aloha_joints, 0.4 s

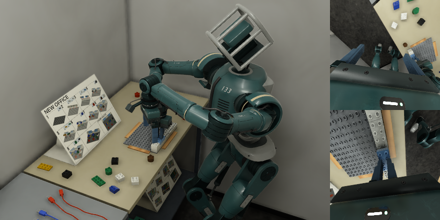R joints 76 48 -92 126 -105 85 32, 343 -159 62, 1 0 -100, -73 69 -1, 13. L joints 111 29 -91 90 -72 99 -118, 467 111 298, 0 0 -100, 0 -100 0, 110. Torso joints 379. Base. Camera 780 1214 1103, -27 -81 -52, -95 32 1
[1.931, 0.509, -1.588, 1.570, -1.255, 1.727, -2.057, 1.00, 1.321, 0.844, -1.605, 2.200, -1.841, 1.492, 0.554, 0.12, 0.379, 0.000, 0.000, 0.000]

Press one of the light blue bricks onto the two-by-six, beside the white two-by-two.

[1.929, 0.502, -1.589, 1.555, -1.255, 1.730, -2.065, 1.00, 1.286, 0.838, -1.627, 2.171, -1.878, 1.459, 0.540, 0.12, 0.377, 0.000, 0.000, 0.000]
